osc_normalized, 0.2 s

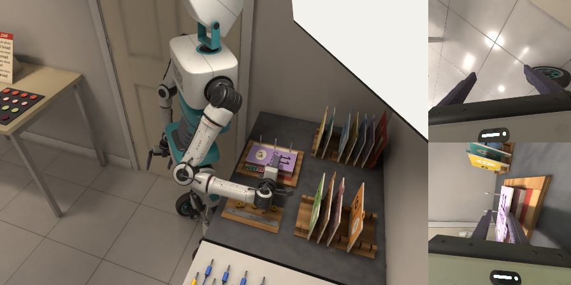R 254 -311 882, 63 74 -24, -15 -18 -97, 42. L -181 328 393, -34 0 -94, 94 3 -34, 128. Base. Camera -300 -1128 1860, 24 71 -67, 94 -34 -2

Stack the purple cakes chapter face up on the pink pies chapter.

[-0.058, -0.066, 0.036, 0.000, 0.000, 0.000, 0.43, 0.000, 0.000, 0.000, 0.000, 0.000, 0.000, -1.00, 0.000, 0.000, 0.000]
